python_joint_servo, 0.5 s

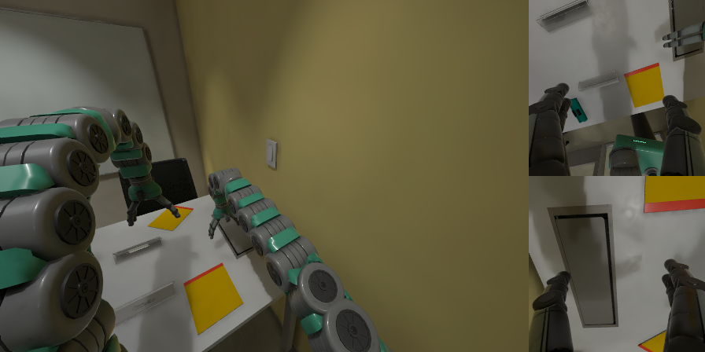R joints -23 24 -5 3 3 32 -89, 721 175 868, 0 0 -100, -52 85 0, 126, tips 0 -75 145, 12 74 147, -12 74 147. L joints 16 7 1 18 -2 30 83, 553 378 1093, 0 0 -100, 18 -98 0, 126, tips 0 75 145, 12 -74 147, -12 -74 147. Camera 41 -3 1521, 89 -3 -46, -3 -100 0
right.servo_j([-0.402, 0.420, -0.081, 0.050, 0.051, 0.557, -1.561])
right.gripper.move(0.126)
right.move_thumb(0.000, -0.075, 0.145)
right.move_index(0.012, 0.074, 0.147)
right.move_middle(-0.012, 0.074, 0.147)
left.servo_j([0.287, 0.117, 0.020, 0.311, -0.037, 0.516, 1.449])
left.gripper.move(0.126)
left.move_thumb(0.000, 0.075, 0.145)
left.move_index(0.012, -0.074, 0.147)
left.move_middle(-0.012, -0.074, 0.147)

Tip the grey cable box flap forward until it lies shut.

right.servo_j([-0.395, 0.326, -0.085, 0.130, 0.097, 0.545, -1.579])
right.move_thumb(0.000, -0.075, 0.146)
